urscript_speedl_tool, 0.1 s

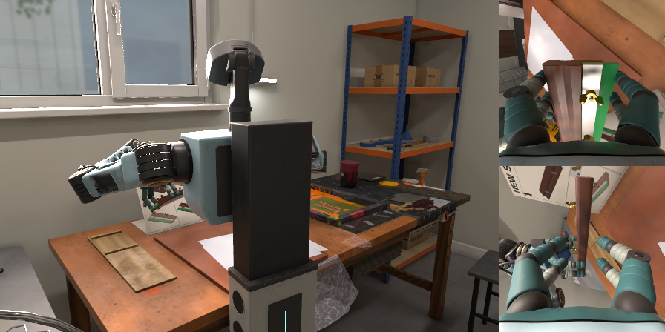R -217 354 1329, -82 57 9, 54 82 -20, 43, tips 19 -30 131, 19 30 131, -19 30 131, -19 -31 131. L -315 399 1274, 54 82 -21, -77 58 28, 87, tips 18 51 131, 19 -52 132, -19 -52 132, -19 51 132. Base. Camera 574, 0 21 98, 100 0 0

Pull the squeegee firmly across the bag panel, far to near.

speedl(in_tool([-0.002, 0.003, -0.011, 0.00, 0.00, 0.00]), a=5) # right
rq_move(156) # right
set_thumb([0.000, 0.000, 0.000]) # right
set_index([0.000, 0.000, 0.000]) # right
set_middle([0.000, 0.000, 0.000]) # right
set_ring([0.000, 0.000, 0.000]) # right
speedl(in_tool([0.000, -0.011, 0.002, 0.00, 0.00, 0.00]), a=5) # left
rq_move(92) # left
set_thumb([0.000, 0.000, 0.000]) # left
set_index([0.000, 0.000, 0.000]) # left
set_middle([0.000, 0.000, 0.000]) # left
set_ring([0.000, 0.000, 0.000]) # left
set_base([-0.141, -0.174, 0.19])
